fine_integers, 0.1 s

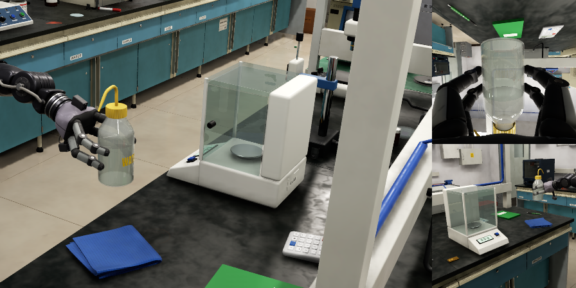R 42 -909 1041, -8 -94 -34, 100 -8 -1, 68, tips 19 -43 147, 18 40 146, -18 40 146, -18 -42 147. Camera -945 -1608 1573, 83 40 -39, 46 -89 7
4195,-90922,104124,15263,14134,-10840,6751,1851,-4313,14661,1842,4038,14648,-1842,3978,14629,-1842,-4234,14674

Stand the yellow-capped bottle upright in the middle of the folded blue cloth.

4207,-90829,101417,15248,14120,-10851,5278,1844,-3179,14574,1842,2229,14350,-1842,2206,14337,-1842,-2245,14388
